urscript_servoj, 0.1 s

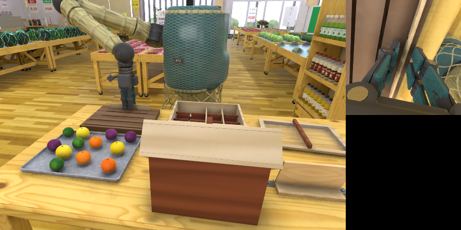R joints 117 36 56 125 98 64 -26, 575 -83 48, 0 0 -100, -96 -29 0, 24. Torso joints 559. Base. Camera 1325 509 423, -82 -40 -42, -44 90 0
servoj([2.0342, 0.6368, 0.9811, 2.1900, 1.7177, 1.1210, -0.4607])
rq_move(200)
set_torso([0.559])
set_base([0.000, 0.000, 0.0000])

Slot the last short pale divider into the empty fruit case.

servoj([2.0308, 0.6351, 0.9786, 2.1911, 1.7102, 1.1166, -0.4562])
